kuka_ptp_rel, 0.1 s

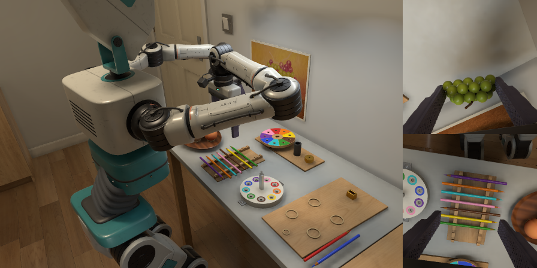R joints 106 45 -86 123 -73 96 -91, 350 -160 169, 0 0 -100, 18 98 0, 99. L joints 97 10 -104 47 -77 65 1, 684 67 92, 28 -20 -94, 57 82 0, 84. Torso joints 299. Base. Camera -291 -864 702, 52 69 -50, 76 -64 -9

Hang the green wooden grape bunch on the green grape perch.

R: PTP_REL {A1 0.00, A2 0.05, A3 0.01, A4 0.03, A5 0.00, A6 -0.01, A7 -0.01}
L: PTP_REL {A1 0.49, A2 0.41, A3 1.87, A4 -0.79, A5 1.58, A6 2.54, A7 -7.99}
L: GRIP(73.0)
